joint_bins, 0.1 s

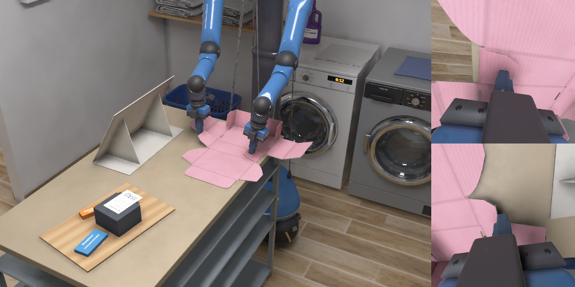R joints -14 22 70 3 -90 21, 562 -87 44, 4 6 -100, -12 -99 -7, 0. L joints -1 28 56 9 -84 -8, 594 173 21, 1 -16 -99, -13 -98 15, 0. Torso joints 826. Base. Camera 2318 763 1169, -78 -34 -52, -40 92 -1

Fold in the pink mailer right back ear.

128 126 134 134 129 129 0 128 128 128 128 128 128 0 128 128 128 128
